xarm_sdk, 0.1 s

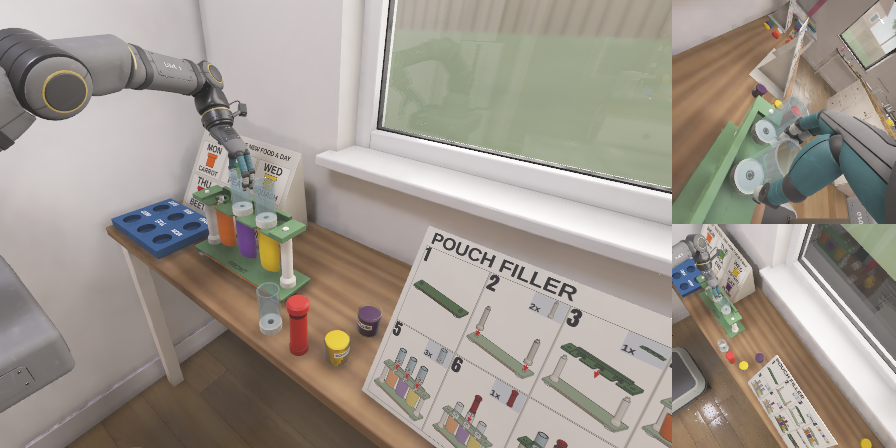R 566 -1 239, 0 0 -100, -24 -97 0, 58, tips 12 4 105, 18 75 106, 3 75 105. Base. Camera 146 -572 532, 70 51 -51, 61 -79 4
arm.set_servo_cartesian([565.7, -1.4, 239.3, 179.8, -0.2, -14.1])
arm.set_gripper_position(612)
arm.move_thumb(12.2, 4.0, 104.5)
arm.move_index(18.3, 74.6, 105.6)
arm.move_middle(3.1, 74.8, 105.3)
base.move(0.0, 0.0, 0.0)

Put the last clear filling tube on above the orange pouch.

arm.set_servo_cartesian([565.9, -1.8, 257.8, 179.7, -0.2, -13.6])
arm.set_gripper_position(614)
arm.move_thumb(12.5, 3.8, 104.5)
arm.move_index(18.2, 74.1, 105.5)
arm.move_middle(3.1, 74.8, 105.4)
